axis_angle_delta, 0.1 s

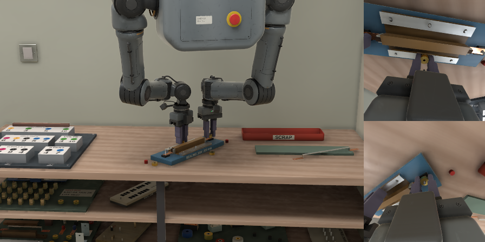R 442 -139 48, 0 0 -100, 21 -98 0, 20. L 391 -3 48, 0 0 -100, -54 84 0, 21. Base. Camera -1661 489 713, 94 -23 -27, -24 -97 -1

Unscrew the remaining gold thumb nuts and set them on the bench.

right position: -0.1 -0.1 0.0; rotation: -0.02 0.00 1.00 28.0; gripper: 0.0
left position: -0.1 -0.2 0.0; rotation: 0.00 -0.02 1.00 28.0; gripper: 0.0
base: 0.0 0.0 0.0
